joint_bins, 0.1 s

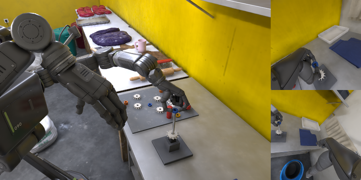R joints 131 24 -80 68 -95 98 -137, 551 -132 424, 0 0 -100, 100 0 0, 96, tips 15 -12 123, 21 106 124, 4 106 125, -13 107 122, -28 104 102. L joints 108 30 -89 65 75 -64 67, 707 157 225, 15 -36 -92, -94 -33 -3, 9, tips 18 -30 106, 18 -63 108, 6 -45 64, -10 -43 57, -22 -41 52. Torso joints 239. Base. Camera 750 -445 731, -27 79 -55, 95 30 -4

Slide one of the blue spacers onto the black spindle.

128 128 128 128 128 128 128 255 128 128 128 128 128 128 128 128 128 128 128 128 128 128 128 125 129 127 130 125 131 130 0 128 128 128 128 128 128 128 128 128 128 128 128 128 128 128 128 128 128 128
